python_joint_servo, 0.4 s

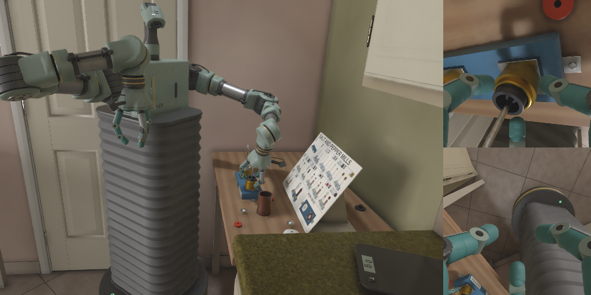R joints 120 74 -95 137 -111 125 39, 299 -329 324, 0 0 -100, -95 31 0, 43, tips 0 -30 147, 26 14 146, -26 15 146. L joints 75 23 -93 88 -136 124 -12, 442 142 75, -31 22 -92, 75 -54 -38, 51, tips 0 33 147, 29 -17 147, -29 -17 146. Torso joints 435. Base. Camera 975 -903 605, -52 79 -33, 82 56 4
right.servo_j([2.088, 1.298, -1.650, 2.391, -1.935, 2.182, 0.677])
right.gripper.move(0.043)
right.move_thumb(0.000, -0.030, 0.147)
right.move_index(0.026, 0.014, 0.146)
right.move_middle(-0.026, 0.015, 0.146)
left.servo_j([1.301, 0.399, -1.616, 1.535, -2.376, 2.171, -0.215])
left.gripper.move(0.051)
left.move_thumb(0.000, 0.033, 0.147)
left.move_index(0.029, -0.017, 0.147)
left.move_middle(-0.029, -0.017, 0.146)
torso.move(0.435)
base.move(0.000, 0.000, 0.000)

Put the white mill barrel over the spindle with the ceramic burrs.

right.move_thumb(0.000, -0.030, 0.146)
right.move_index(0.026, 0.015, 0.146)
left.servo_j([1.357, 0.409, -1.613, 1.571, -2.347, 2.214, -0.218])
left.move_thumb(0.000, 0.034, 0.147)
left.move_middle(-0.029, -0.017, 0.147)
